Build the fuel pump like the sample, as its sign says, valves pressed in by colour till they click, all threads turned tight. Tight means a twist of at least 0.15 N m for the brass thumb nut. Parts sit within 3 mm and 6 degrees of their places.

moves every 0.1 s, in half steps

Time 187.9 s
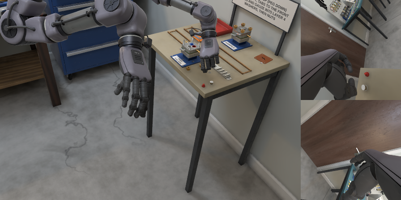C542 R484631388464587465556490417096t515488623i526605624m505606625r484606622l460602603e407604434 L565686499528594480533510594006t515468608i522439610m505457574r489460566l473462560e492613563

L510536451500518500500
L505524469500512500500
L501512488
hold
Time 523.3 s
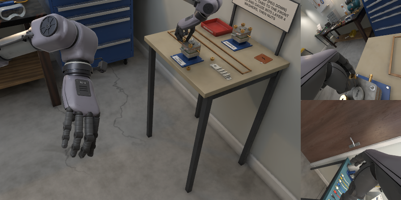C542 R456631356464587466556490418096t515488623i526605624m505606625r484606622l460602603e378603402 L542678556500600500598500481010t516466624i522441625m505442624r488457556l472460550e493601560

L500498500502496500500t500501500i500500501m500501500
L500498500502488500500i500499500m500499500
L500498502500476500500
L498498502500442500500t500500499i500500499m500499499
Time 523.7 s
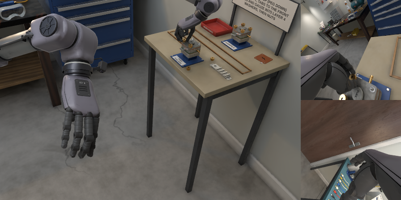C542 R456631356464587466556490418096t515488623i526605624m505606625r484606622l460602603e378603402 L542678556500600500599500489014t516468624i522438626m505439625r488457556l472460550e494600561

L498498502500406500500t500501499i500499499m500499499
L498498502500386500500t500502500i500497500m500497500
L498498502500382500500i500497500
L498498500498378500500i500498500
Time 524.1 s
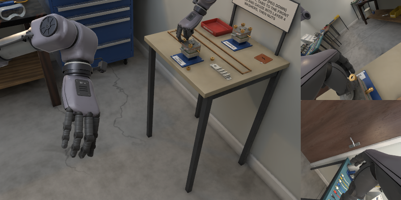C542 R456631356464587466556490418096t515488623i526605624m505606625r484606622l460602603e378603401 L542678556500600501581499559019t516470624i522436625m505437625r488457556l472460550e495589576

L498498500498378500500r500502504l500502504
L498498500498380500500r500503506l500501504
L498500500498382500500r500502508l500501504
L498500500498392498500l500501505
